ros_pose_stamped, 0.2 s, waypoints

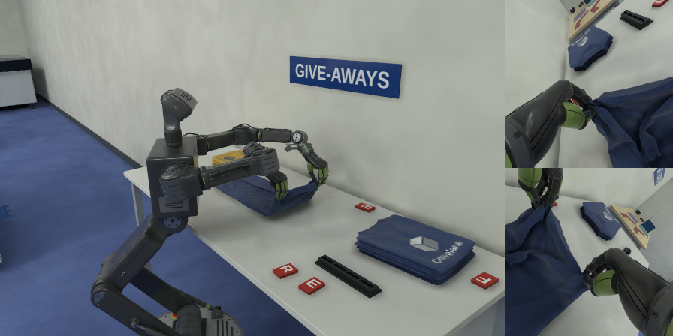R 435 63 122, 5 -3 -100, 84 -55 6, 0, tips 17 48 121, 21 61 126, 3 56 125, -13 52 122, -27 54 109. L 621 167 124, 3 -6 -100, -62 78 -7, 0, tips 17 -46 121, 22 -62 126, 5 -60 125, -12 -54 122, -27 -56 109. Base. Camera 209 -1542 828, 7 94 -34, 100 -8 -3
right_pose: {position: {x: 0.4353, y: 0.0634, z: 0.1216}, orientation: {x: 0.879, y: 0.476, z: 0.015, w: 0.023}}
right_gripper: {position: 0.0000}
right_thumb: {thumb_x: 0.0167, thumb_y: 0.0476, thumb_z: 0.1212}
right_index: {index_x: 0.0215, index_y: 0.0613, index_z: 0.1264}
right_middle: {middle_x: 0.0026, middle_y: 0.0563, middle_z: 0.1246}
right_ring: {ring_x: -0.0128, ring_y: 0.0517, ring_z: 0.1220}
right_little: {little_x: -0.0274, little_y: 0.0536, little_z: 0.1092}
left_pose: {position: {x: 0.6213, y: 0.1669, z: 0.1236}, orientation: {x: -0.329, y: 0.944, z: -0.036, w: 0.005}}
left_gripper: {position: 0.0002}
left_thumb: {thumb_x: 0.0168, thumb_y: -0.0458, thumb_z: 0.1214}
left_index: {index_x: 0.0218, index_y: -0.0617, index_z: 0.1260}
left_middle: {middle_x: 0.0047, middle_y: -0.0604, middle_z: 0.1250}
left_ring: {ring_x: -0.0123, ring_y: -0.0538, ring_z: 0.1218}
left_little: {little_x: -0.0271, little_y: -0.0558, little_z: 0.1090}
base: {forward: 0.0000, left: 0.0000, turn_left: 0.000}

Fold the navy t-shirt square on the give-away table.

right_pose: {position: {x: 0.4288, y: 0.0732, z: 0.1366}, orientation: {x: 0.872, y: 0.488, z: 0.020, w: 0.031}}
right_thumb: {thumb_x: 0.0215, thumb_y: 0.0806, thumb_z: 0.0991}
right_index: {index_x: 0.0193, index_y: 0.0328, index_z: 0.1133}
right_middle: {middle_x: 0.0046, middle_y: 0.0451, middle_z: 0.1188}
right_ring: {ring_x: -0.0128, ring_y: 0.0520, ring_z: 0.1220}
right_little: {little_x: -0.0273, little_y: 0.0539, little_z: 0.1092}
left_pose: {position: {x: 0.6148, y: 0.1773, z: 0.1392}, orientation: {x: -0.334, y: 0.942, z: -0.041, w: 0.008}}
left_gripper: {position: 0.0000}
left_thumb: {thumb_x: 0.0217, thumb_y: -0.0802, thumb_z: 0.0989}
left_index: {index_x: 0.0195, index_y: -0.0349, index_z: 0.1140}
left_middle: {middle_x: 0.0050, middle_y: -0.0472, middle_z: 0.1189}
left_ring: {ring_x: -0.0123, ring_y: -0.0544, ring_z: 0.1217}
left_little: {little_x: -0.0270, little_y: -0.0558, little_z: 0.1090}
base: {forward: 0.0001, left: -0.0001, turn_left: 0.000}
